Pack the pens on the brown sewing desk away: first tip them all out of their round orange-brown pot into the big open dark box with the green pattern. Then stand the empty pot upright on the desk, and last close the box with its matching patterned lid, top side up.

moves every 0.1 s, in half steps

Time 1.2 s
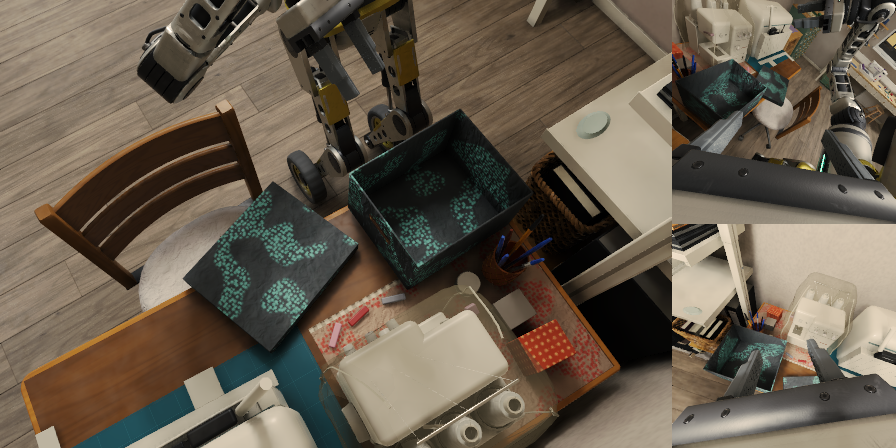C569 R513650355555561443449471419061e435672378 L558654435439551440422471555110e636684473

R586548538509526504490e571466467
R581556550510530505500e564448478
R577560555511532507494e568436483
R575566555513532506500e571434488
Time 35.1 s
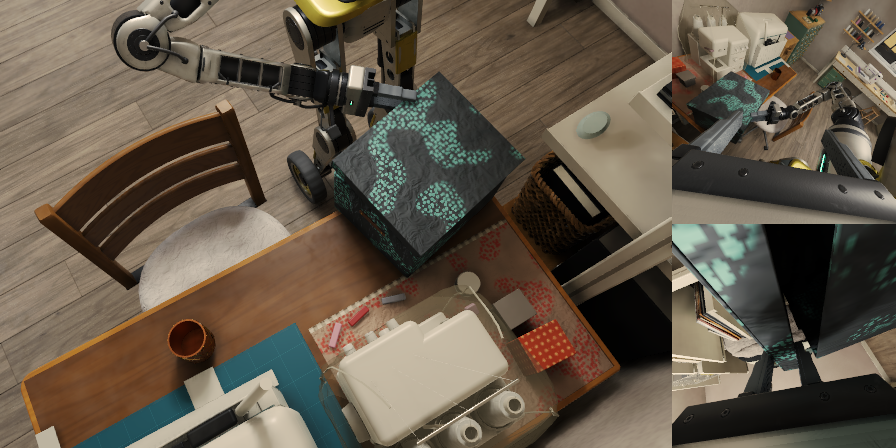C569 R537717394599511489490599514029e420675394 L558634435438551440422471555110e636663473

R497518507496498505500
R498512504
R499506503501500502510
R500502500501500502508
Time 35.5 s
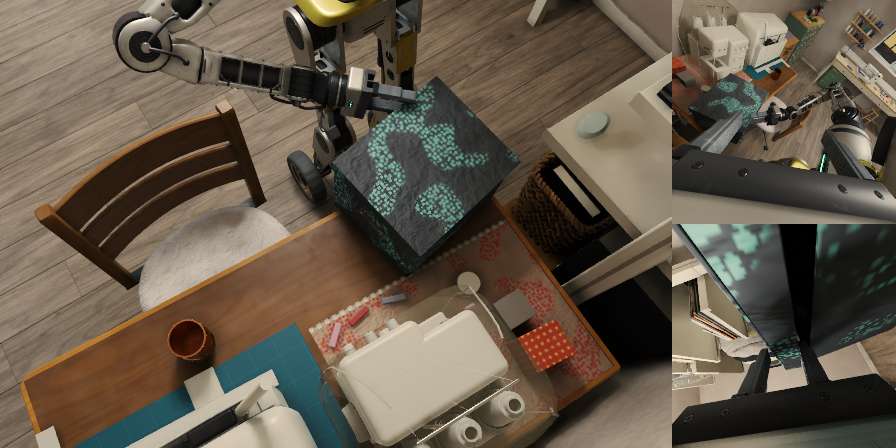C569 R537719395599513489489599512039e420676394 L558634435438551440422471555110e636663473

hold
hold
hold
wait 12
R494500509
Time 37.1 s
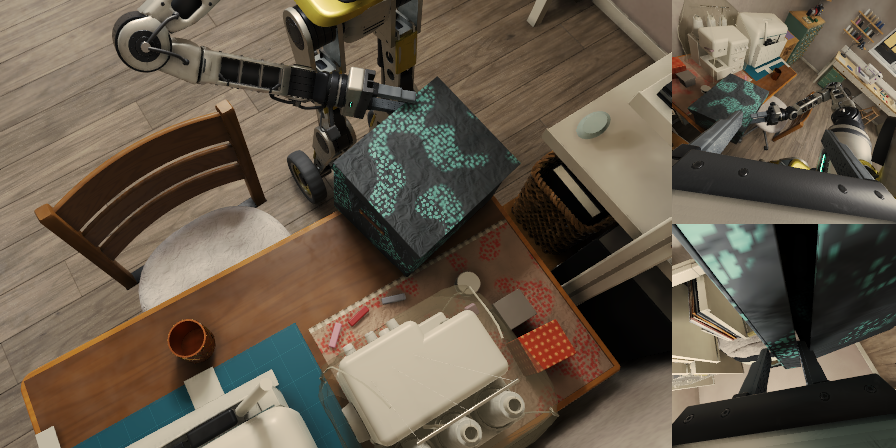C569 R537719395599513489488599512037e420675394 L558634435438551440422471555110e636663473

R486500516
R489506512
R493512504
R497516502
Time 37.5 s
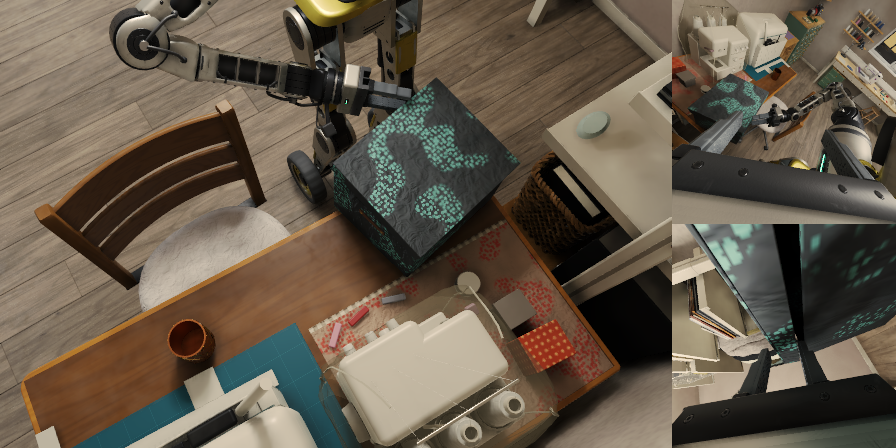C569 R535720397599513489488599512037e419675395 L558634435438551440422471555110e636663473

R498518501
R499520503
R501524502
R500526500
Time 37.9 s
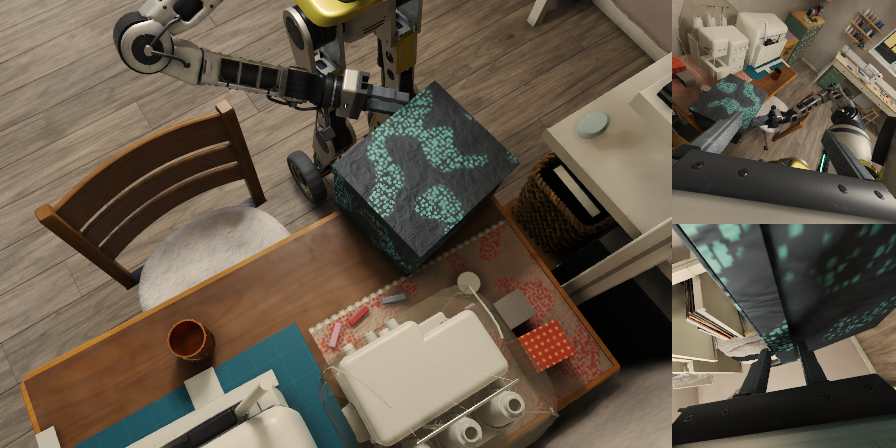C569 R534724398599513489488599512037e420678395 L558634435438551440422471555110e636663473

R500526500
R500526500
R500526500500500500514
R500516500
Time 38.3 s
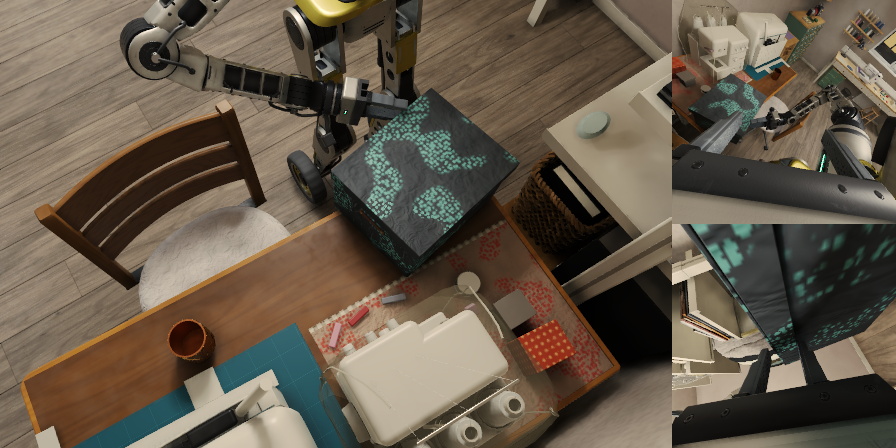C569 R534730398599513490489599512043e422681395 L558634435438551440422471555110e636663473

hold
hold
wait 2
R494500502500500500504
R486498504500500500513
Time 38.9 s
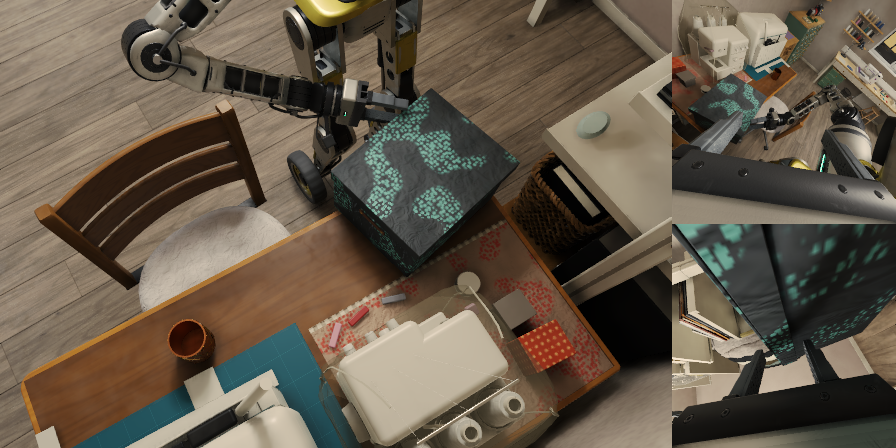C569 R534731398599513490488599512055e422681395 L558634435438551440422471555110e636663473

R474494504
R465490505500500500513
R453484504
R443476500500500500509
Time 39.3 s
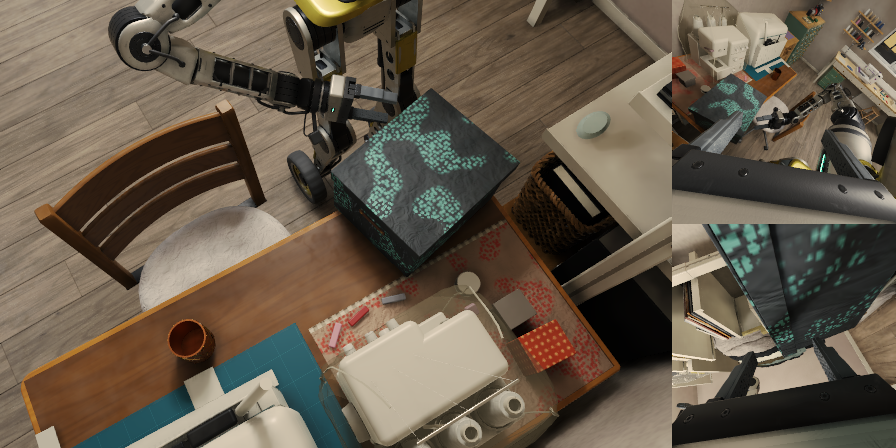C569 R527729399599513489488599512077e418674396 L558634435438551440422471555110e636663473

R446472496
R455472496500500500503
R468476494
R481484496
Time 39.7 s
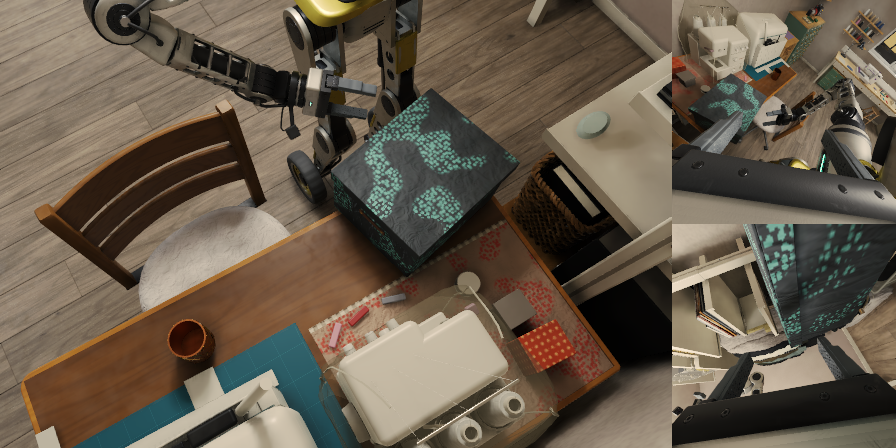C569 R517723398598514489488598512089e414662399 L558634435438551440422471555110e636663473

R492492498
R497498499
hold
hold
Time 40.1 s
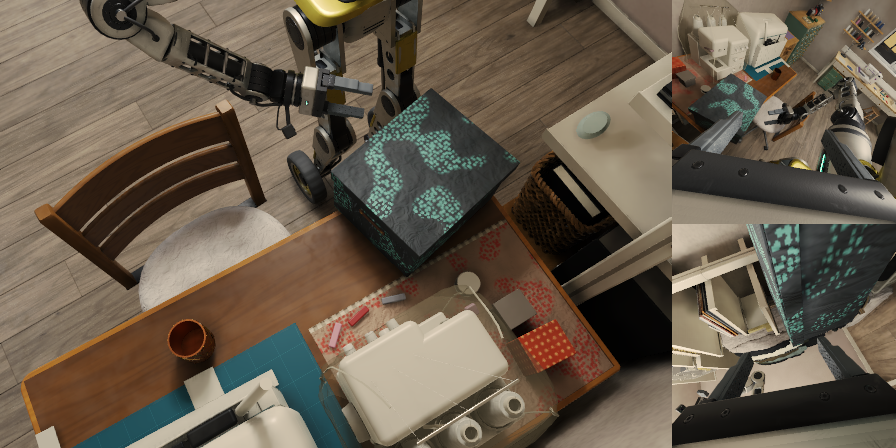C569 R515722398599513489488599512089e414660399 L558634435438551440422471555110e636663473

hold
hold
hold
hold
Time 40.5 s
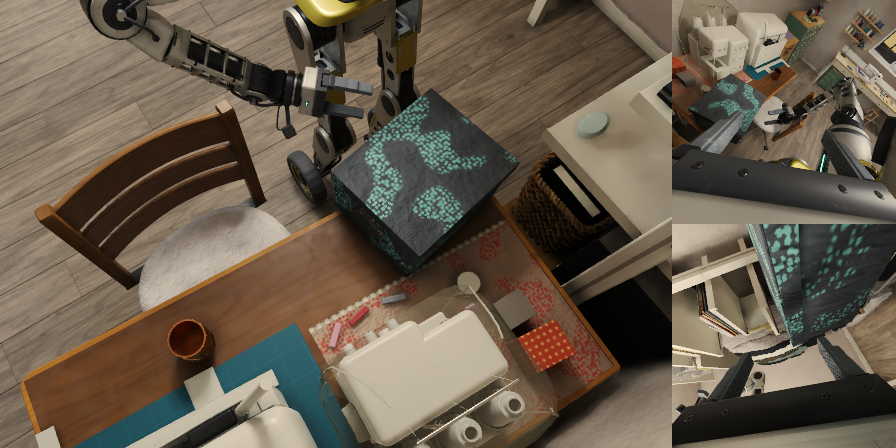C569 R515722398599513489488599512089e414661399 L558634435438551440422471555110e636663473

hold
hold
hold
hold
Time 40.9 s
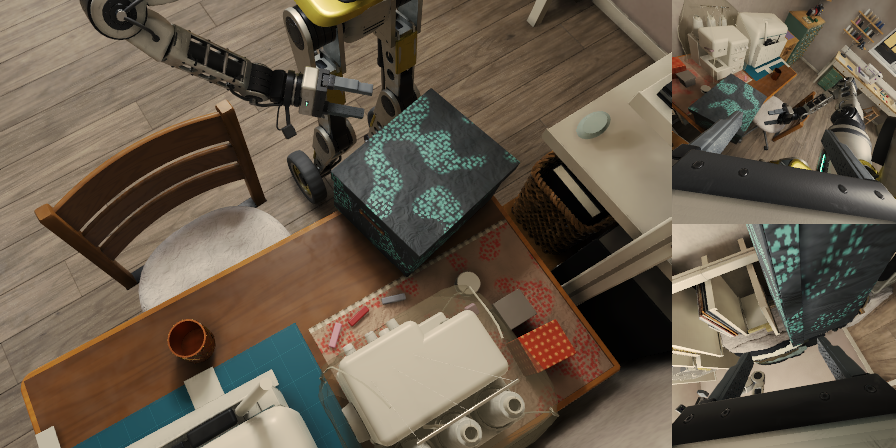C569 R515722398599513489488599512089e414661399 L558634435438551440422471555110e636663473

done
